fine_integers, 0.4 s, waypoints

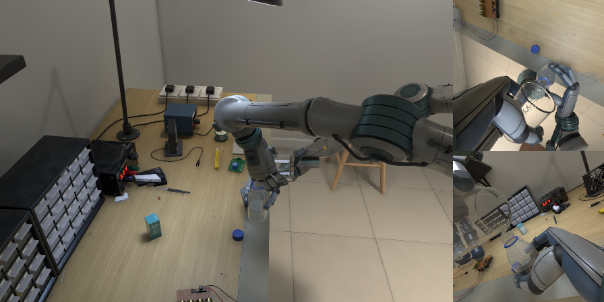R 629 143 59, -20 92 -32, 98 21 -1, 44, tips 16 14 122, 21 73 123, 4 74 123, -12 74 119, -28 69 108. L 594 119 176, -23 -80 -55, 34 -59 73, 64, tips 15 -9 122, 21 -92 122, 5 -84 123, -12 -85 120, -28 -84 106. Camera 287 832 760, 44 -70 -57, -85 -53 0
62906,14301,5910,-12656,-15593,-8968,4415,1624,1416,12233,2109,7312,12318,364,7351,12304,-1235,7438,11939,-2792,6892,10760,59359,11866,17633,21699,2568,-4599,6361,1507,-919,12230,2055,-9152,12230,453,-8407,12299,-1221,-8537,11972,-2750,-8419,10577

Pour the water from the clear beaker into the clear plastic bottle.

62903,14314,5911,-12715,-15711,-9040,2990,1655,3624,11731,2079,6053,12124,381,6608,12110,-1216,7117,11885,-2764,6798,10757,59526,11877,17812,21452,2745,-5048,4837,1506,-2923,11920,2127,-8755,12327,428,-7454,12177,-1243,-8222,11972,-2759,-8348,10579
